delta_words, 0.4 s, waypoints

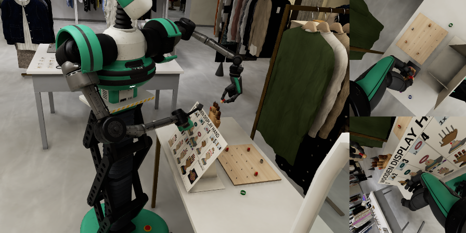R 118 689 1272, -16 8 98, 56 83 3, 28, tips 15 25 124, 21 69 125, 4 68 125, -12 69 122, -28 71 109. L 341 645 1419, -62 77 -13, -78 -61 12, 6, tips 15 -35 124, 24 -55 125, 6 -59 125, -10 -43 56, -22 -42 51. Base. Camera 937, 5 48 88, 100 -10 0

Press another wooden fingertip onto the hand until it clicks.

R right 0 open 1t500500500m500500500r500500500l500500500 L left 21 up 9 away 40 tipnear 9 cw 20 tipright 20 close 6t502488496i498506498m500507497r500500500l500500500 B500500500
